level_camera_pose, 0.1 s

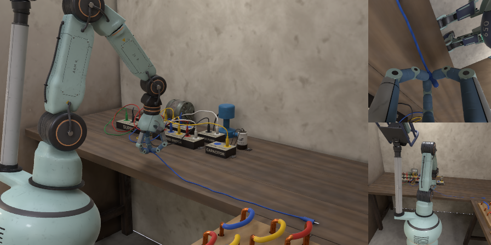R -127 510 1451, -8 100 3, -98 -8 15, 6, tips 0 -10 130, 12 8 132, -10 0 130. Base. Camera 560, 0 26 96, 100 1 0
R468627613492600503402492515006t500500500i500500500m500500500 B500500500

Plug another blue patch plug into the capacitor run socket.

R479623615495599491401496510000t500505496i487491491m511499493
